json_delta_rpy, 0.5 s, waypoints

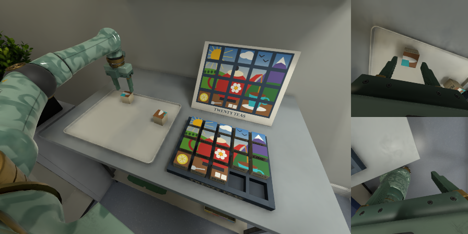R 350 -291 79, 0 0 -100, 0 -100 0, 110. L 560 542 79, 0 0 -100, 27 -96 0, 62. Base. Head 30 45. Camera 193 41 449, 61 35 -71, 50 -87 0

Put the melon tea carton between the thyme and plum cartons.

{"right": {"position": {"x": 0.0, "y": -0.1, "z": 0.0}}, "left": {"position": {"x": -0.7, "y": -2.8, "z": -34.5}, "rotation": {"roll": 0.1, "pitch": 0.0, "yaw": 0.0}}, "base": {"forward": 0.1, "left": 0.0, "turn_left": 0.0}}
